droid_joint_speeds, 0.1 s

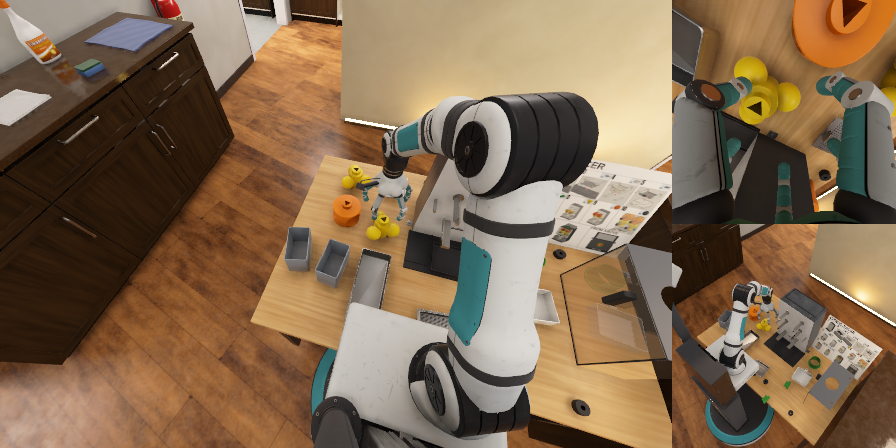R joints -21 32 104 -3 46 46, 551 184 120, -2 -5 -100, 92 -39 0, 121, tips 0 -69 147, 65 -21 146, 40 56 147, -40 56 147, -65 -21 147. Torso joints 604. Base. Head 16 58. Camera 8 207 815, 51 14 -85, 28 -96 0

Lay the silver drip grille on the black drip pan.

[0.09, 0.64, -0.98, -0.07, 0.39, 0.62, 0.23, 0.000, 0.000, 0.000, 0.000, 0.000, 0.000, 0.000, 0.000, 0.000, 0.000, 0.000, 0.000, 0.000, 0.000, 0.000, 0.000, 0.000, 0.000, 0.00, 0.00, 0.00]
